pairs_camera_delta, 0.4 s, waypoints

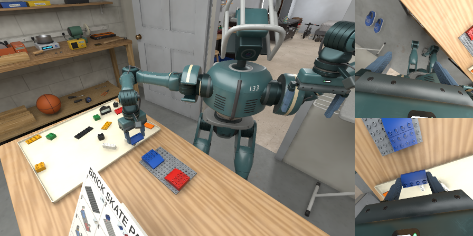R -189 88 800, 0 79 61, -74 41 -54, 63. L 393 -24 536, 1 80 60, -97 -15 21, 110. Base. Camera 626, 0 -80 -60

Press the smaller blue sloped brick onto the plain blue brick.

R: position x=+63 y=+39 z=-48 rotation rx=-0.1 ry=-2.9 rz=-2.6 grip=-10 | L: position x=+0 y=+0 z=+0 | base forward=+0 left=+0 turn_left=+0.0
